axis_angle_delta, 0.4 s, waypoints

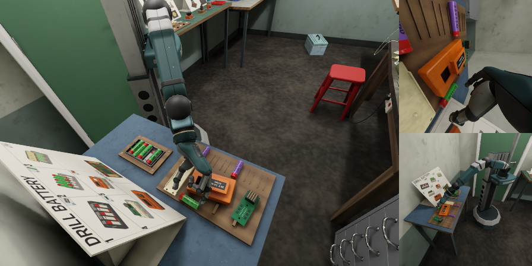R 111 -821 58, -48 -55 -69, 76 -65 0, 48, tips 15 3 124, 16 90 125, 6 43 74. Base. Camera 147 -1046 522, 4 69 -72, 99 -13 -8

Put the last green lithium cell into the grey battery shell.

position: 0.1 -0.1 -3.0; rotation: 0.12 -0.66 -0.74 0.5; gripper: 4.8; thumb: 0.0 0.0 0.0; index: 0.0 0.0 0.0; middle: 0.0 0.0 -0.1
base: 0.0 0.0 0.0
